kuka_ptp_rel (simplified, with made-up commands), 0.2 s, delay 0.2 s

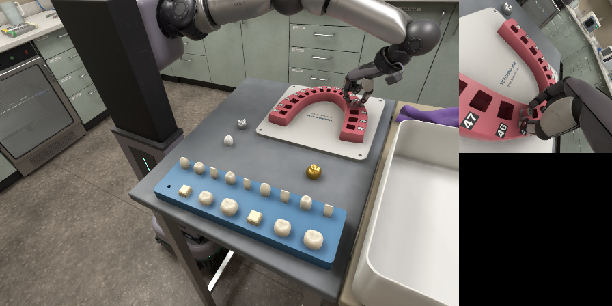R joints 139 70 -74 39 -147 106 9, 124 -620 56, 0 0 -100, 23 97 0, 11, tips 13 23 104, 13 56 105, 6 36 62, -8 34 55. Torso joints 772. Base. Camera -553 -708 477, 58 46 -67, 52 -84 -13

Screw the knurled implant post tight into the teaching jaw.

PTP_REL {A1 0.07, A2 -0.45, A3 -0.22, A4 0.90, A5 0.08, A6 -0.75, A7 -0.40}
GRIP(1.7)
SET_thumb({thumb_x 0.1, thumb_y 1.7, thumb_z 0.1})
SET_index({index_x 0.0, index_y -2.9, index_z 0.1})
